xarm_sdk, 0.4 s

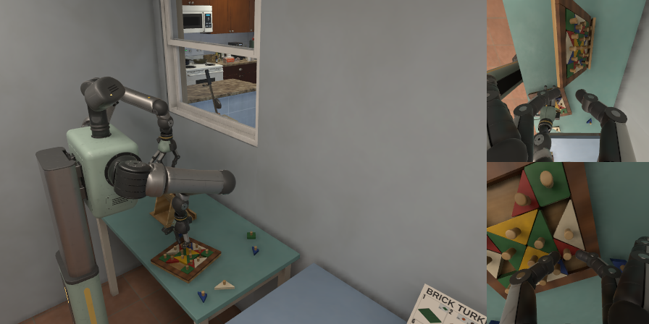R 343 18 46, 0 7 -100, -10 99 7, 24, tips 0 -21 145, 23 101 131, 0 20 147, -23 101 131. L 419 263 344, 0 -1 -100, 100 0 0, 23, tips 0 22 145, 23 -103 129, 0 -19 146, -23 -101 131. Base. Camera -247 -1267 1091, 54 73 -41, 80 -59 1
right.set_servo_cartesian([342.5, 17.7, 45.9, 175.7, 0.5, -174.1])
right.set_gripper_position(159)
right.move_thumb(0.0, -21.5, 145.3)
right.move_index(23.0, 101.1, 130.6)
right.move_middle(0.0, 19.9, 146.9)
right.move_ring(-23.0, 101.1, 130.6)
left.set_servo_cartesian([419.1, 263.4, 343.8, -179.8, 0.3, 90.3])
left.set_gripper_position(158)
left.move_thumb(0.0, 21.6, 144.7)
left.move_index(23.0, -103.0, 128.7)
left.move_middle(0.0, -19.4, 146.2)
left.move_ring(-23.0, -100.9, 130.7)
base.move(0.0, 0.0, 0.0)

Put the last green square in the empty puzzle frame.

right.set_servo_cartesian([342.6, 17.7, 46.0, 175.7, 0.5, -174.1])
right.set_gripper_position(0)
right.move_thumb(0.0, -11.7, 145.3)
right.move_index(23.0, 103.6, 128.2)
right.move_middle(0.0, 9.8, 147.0)
right.move_ring(-23.0, 103.6, 128.2)
left.set_servo_cartesian([419.0, 263.3, 343.8, -179.8, 0.2, 90.3])
left.set_gripper_position(161)
left.move_thumb(0.0, 21.3, 144.6)
left.move_index(23.0, -103.4, 128.1)
left.move_middle(0.0, -19.2, 146.2)
left.move_ring(-23.0, -102.6, 129.6)
base.move(0.0, -0.2, 0.0)
